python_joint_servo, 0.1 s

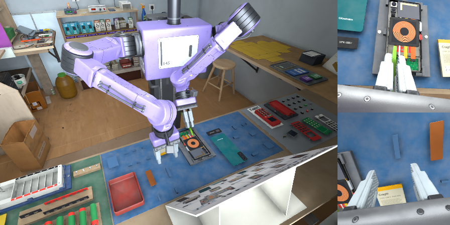R joints 106 41 60 98 79 76 23, 527 -174 51, 5 6 -100, 13 -99 -6, 58. L joints 122 -8 53 123 40 80 119, 388 -27 50, 65 2 -76, 4 -100 1, 10. Torso joints 729. Base. Camera 954 -294 618, -75 22 -62, 28 96 0
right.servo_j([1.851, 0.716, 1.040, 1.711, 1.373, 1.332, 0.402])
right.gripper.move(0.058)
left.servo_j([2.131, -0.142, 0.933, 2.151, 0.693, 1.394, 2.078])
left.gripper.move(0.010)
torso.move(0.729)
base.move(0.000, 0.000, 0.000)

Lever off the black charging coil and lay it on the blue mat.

right.servo_j([1.842, 0.582, 1.080, 1.778, 1.342, 1.376, 0.591])
right.gripper.move(0.066)
left.servo_j([2.132, -0.141, 0.934, 2.152, 0.694, 1.394, 2.078])
left.gripper.move(0.000)
